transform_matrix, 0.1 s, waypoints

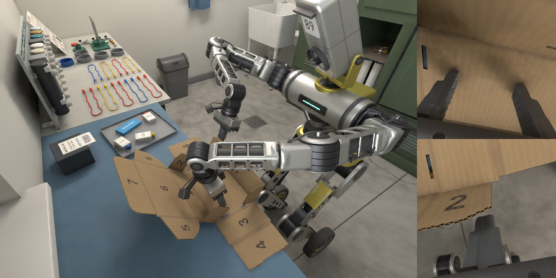R 378 -169 823, 34 6 -94, 0 -100 -6, 0. L 527 41 817, -25 0 -97, 0 -100 0, 64. Base. Camera 764 422 1428, -38 -67 -64, -86 51 -2
right matrix: 0.940 0.004 0.340 0.378 -0.017 -0.998 0.059 -0.169 0.340 -0.061 -0.939 0.823; gripper: 0.000
left matrix: 0.967 -0.004 -0.255 0.527 -0.004 -1.000 0.001 0.041 -0.255 0.000 -0.967 0.817; gripper: 0.064
base: 0.000 0.000 0.000

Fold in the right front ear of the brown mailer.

right matrix: 0.941 0.003 0.338 0.418 -0.018 -0.998 0.059 -0.169 0.337 -0.061 -0.939 0.833
left matrix: 0.967 -0.004 -0.256 0.533 -0.004 -1.000 0.001 0.041 -0.256 0.000 -0.967 0.805
